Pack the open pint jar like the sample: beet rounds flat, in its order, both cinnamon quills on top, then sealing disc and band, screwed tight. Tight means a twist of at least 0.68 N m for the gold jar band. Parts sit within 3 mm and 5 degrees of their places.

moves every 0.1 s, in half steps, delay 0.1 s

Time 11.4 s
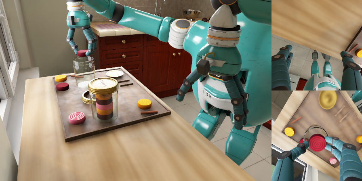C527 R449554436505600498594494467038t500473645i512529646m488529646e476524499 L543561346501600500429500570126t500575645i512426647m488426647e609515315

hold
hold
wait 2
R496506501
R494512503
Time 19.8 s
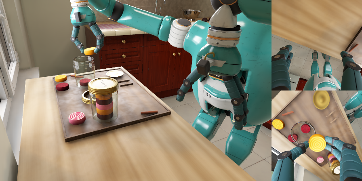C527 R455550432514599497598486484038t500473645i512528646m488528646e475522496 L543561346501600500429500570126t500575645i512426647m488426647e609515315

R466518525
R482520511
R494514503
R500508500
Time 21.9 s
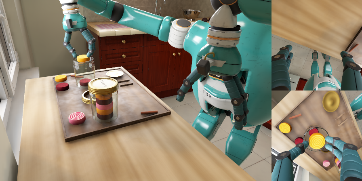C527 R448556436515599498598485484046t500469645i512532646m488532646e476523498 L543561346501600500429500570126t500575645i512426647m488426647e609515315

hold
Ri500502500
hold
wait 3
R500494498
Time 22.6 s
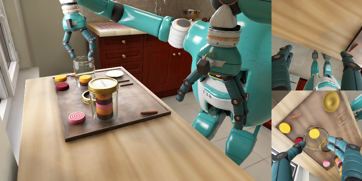C527 R448556436515599498598485484059t500461645i512538646m488537646e476523498 L543561346501600500429500570126t500575645i512426647m488426647e609515315

R501488496500502500500
R502484489498510500500
R503484481498522500500
R504484475500542502500
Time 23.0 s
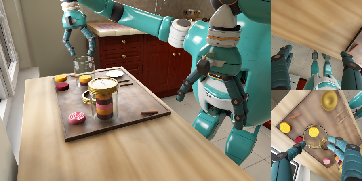C527 R448553435514599497597485479059t500461645i512538646m488537646e475523497 L543561346501600500429500570126t500575645i512426647m488426647e609515315

R503488471502562502500
R504490469500570502500
R506490468501570504500
R506492468502570502500
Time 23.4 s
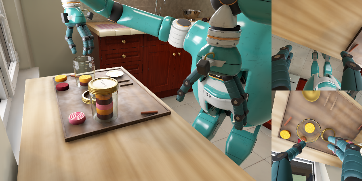C527 R449551428510599492577487438059t500461645i512538646m488537646e475523494 L543561346501600500429500570126t500575645i512426647m488426647e609515315

R504494467502570502500
R504496467502570502500e497492482
R506496466500570502500
R506496466500572502500
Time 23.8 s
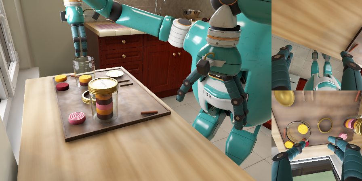C527 R450550421504599490535490407059t500461645i512538646m488537646e474522491 L543561346501600500429500570126t500575645i512426647m488426647e609515315

R504496467502572500500
R504496467502570500500
R506498466502570500500
R506500466502570500500
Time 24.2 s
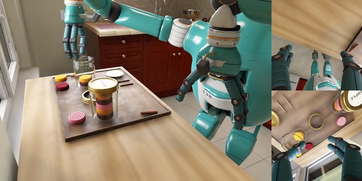C527 R451549414498600491482491402059t500461645i512538646m488537646e472521485 L543561346501600500429500570126t500575645i512426647m488426647e609515315

R504500467502570500500e498490468
R506502464502570498500e500484467
R506500464502572498500e502480465
R504502467502572500500
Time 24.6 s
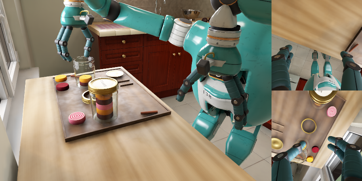C527 R453549406496600495435493424059t500461645i512538646m488537646e472520477 L543561346501600500429500570126t500575645i512426647m488426647e609515315

R504504467500572500500
R504504465500570498500e502492465
R504504467500570498500e506480468
R504506467500570498500
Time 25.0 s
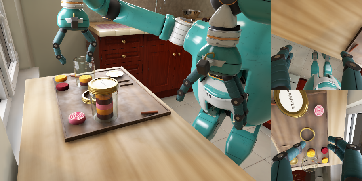C527 R453549399495600499405495469059t500461645i512538646m488537646e472517469 L543561346501600500429500570126t500575645i512426647m488426647e609515315

R504508467500570498500
R504508467500570498500
R505508471500566498500
R503504481500542498500
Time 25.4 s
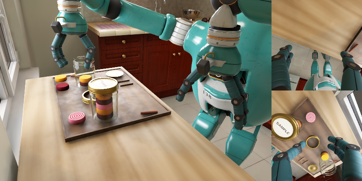C527 R454551391497600501402497521059t500461645i512538646m488537646e473516461 L543561346501600500429500570126t500575645i512426647m488426647e609515315

R501502494
R500500500498502500500
hold
hold
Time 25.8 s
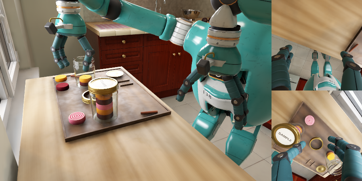C527 R455552390498600501406497533059t500461645i512538646m488537646e473516458 L543561346501600500429500570126t500575645i512426647m488426647e609515315

R502506487500528500500
R504512475500558498500e504498475
R504516469500570498500e505500471
R502516469498568498500e506498477
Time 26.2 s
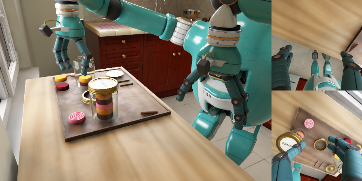C527 R455553386499600501419498558059t500461645i512538646m488537646e474516456 L543561346501600500429500570126t500575645i512426647m488426647e609515315

R503520471498558498500e504504479
R504518475498546500500
R504524475498526500500
R502526477
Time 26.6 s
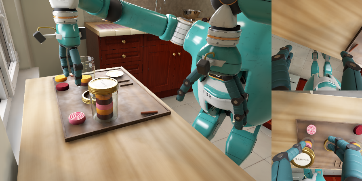C527 R456557380500600500448500585059t500461645i512538646m488537646e475517451 L543561346501600500429500570126t500575645i512426647m488426647e609515315

R503528481
R503530483
R501530486500500500500
R502530487
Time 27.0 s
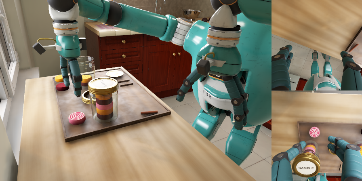C527 R457564376500600500449500586059t500461645i512538646m488537646e475520448 L543561346501600500429500570126t500575645i512426647m488426647e609515315

R501532492
R501534494
R499534496
R500534498
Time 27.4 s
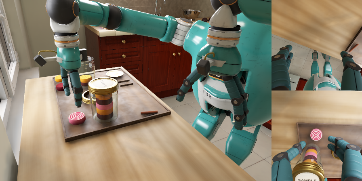C527 R457571374500600500449500586059t500461645i512538646m488537646e474523446 L543561346501600500429500570126t500575645i512426647m488426647e609515315

R502530498
R502528498
R500522500
R500516500
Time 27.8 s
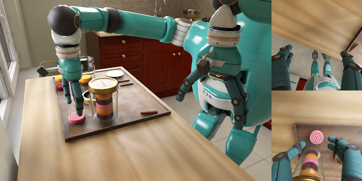C527 R457578374500600500449500586059t500461645i512538646m488537646e474526446 L543561346501600500429500570126t500575645i512426647m488426647e609515315

R500512500
R500508500
hold
hold
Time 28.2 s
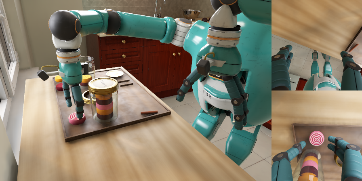C527 R457580374500600500449500586059t500461645i512538646m488537646e473528447 L543561346501600500429500570126t500575645i512426647m488426647e609515315

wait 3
R500510498500488500500
R500520498500478500500
R500528498500480500500e500504498
R500528498500486500500t500504500i500496500m500496500e500504498
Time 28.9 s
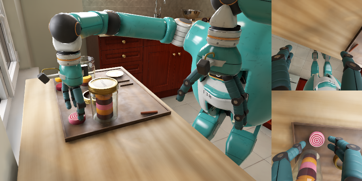C527 R457582374500600500442500582059t500461645i512538646m488537646e473529447 L543561346501600500429500570126t500575645i512426647m488426647e609515315

R500522500i500497500m500498500
R500518502t500512498i500491499m500491499
Rt500502500i500498500m500498500
Rt500510498i500492499m500492499
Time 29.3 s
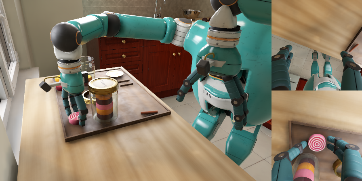C527 R457587374500600500437500578051t500466645i512534646m488535646e473530447 L543561346501600500429500570126t500575645i512426647m488426647e609515315

Rt500502501i500497501m500498501
Rt500503501i500496501m500496501
Rt500502500i500498500m500498500
Rt500513497i500490498m500490498
